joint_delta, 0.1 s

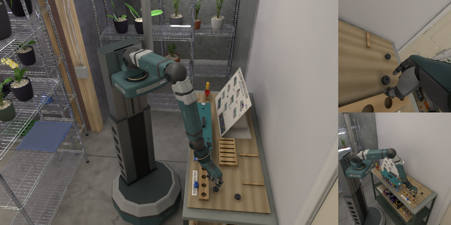R joints -3 74 88 -20 0, 660 49 70, 2 0 -100, 100 6 2, 28, tips 15 17 124, 15 76 125, 6 43 74. Torso joints 880. Base. Camera 1232 -623 1236, -63 45 -63, 60 80 -3

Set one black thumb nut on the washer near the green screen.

R500507494498500499t500499500i500500500m500500500 B500500500
